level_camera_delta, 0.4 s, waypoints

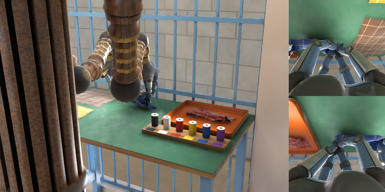R 14 534 1562, 15 96 24, -26 -20 95, 0, tips 0 -8 183, 18 0 168, 3 4 181, -10 0 184. L -136 534 1650, 15 96 24, -95 20 -22, 0, tips 0 7 180, 19 3 171, 8 -12 180, -5 -5 182. Base. Camera 618, -1 33 94, 100 2 0

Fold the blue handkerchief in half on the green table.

R511466521505500497500t500536478i493500497m498458469r547500466 L513465521505500498500t500472480i483497490m492539470r543505469 B500500500
